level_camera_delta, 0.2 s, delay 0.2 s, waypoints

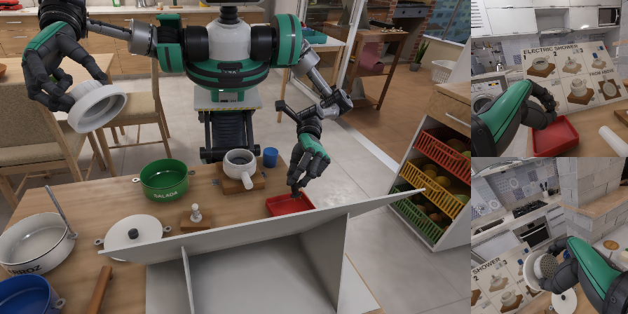R -232 164 388, 67 64 -39, -51 1 -86, 50, tips 14 14 124, 24 79 126, 6 80 126, -10 43 56, -22 42 51. L 145 412 472, -44 68 -58, -27 51 82, 8, tips 15 -35 124, 24 -56 125, 6 -60 125, -10 -42 56, -22 -42 51. Base. Camera 508, 1 59 81, 100 -2 0

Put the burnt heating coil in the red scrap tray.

R501499499500499501485t502525495i499489499m500487497r500500500l501499501 L502534498497499499492t501491497i499504499m501505498r500500500l500500500 B501500500
